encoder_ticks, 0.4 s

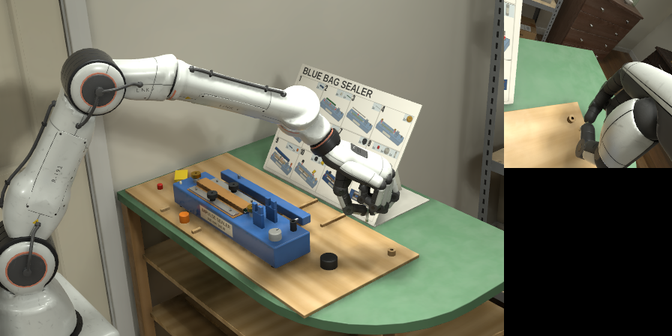R joints 16 23 91 -41 39 38, 726 -235 105, 3 -2 -100, 73 -68 3, 0, tips 24 55 154, 26 79 156, 9 64 89, -14 61 79, -31 60 72. Torso joints 457. Base. Camera -321 -1293 960, 52 73 -44, 80 -60 -5
2228,2315,3082,1585,2494,2482,0,24,55,154,26,79,156,9,64,89,-14,61,79,-31,60,72,457,0,0,2048

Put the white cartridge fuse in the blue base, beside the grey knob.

2176,2147,3282,1568,2475,2522,0,25,58,152,27,75,154,9,64,89,-14,61,79,-31,60,72,457,0,0,2048
